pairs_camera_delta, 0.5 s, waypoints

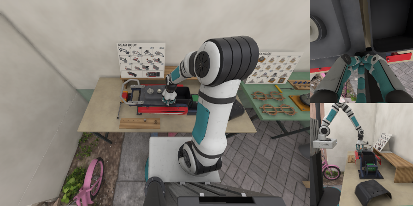R 109 -9 853, 0 55 84, 44 75 -49, 12, tips 0 -13 146, 13 -4 146, 8 11 147, -9 11 147, -13 -4 147. Base. Head 0 57. Camera 906, 0 -54 -84

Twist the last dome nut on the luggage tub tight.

position x=+0 y=-1 z=-1 rotation rx=+0.2 ry=-22.7 rz=-35.4 grip=+8 thumb thumb_x=+0 thumb_y=-3 thumb_z=-1 index index_x=+4 index_y=-1 index_z=-1 middle middle_x=+2 middle_y=+4 middle_z=+0 ring ring_x=-2 ring_y=+4 ring_z=+0 little little_x=-4 little_y=-1 little_z=-1 | base forward=+0 left=+0 turn_left=+0.0
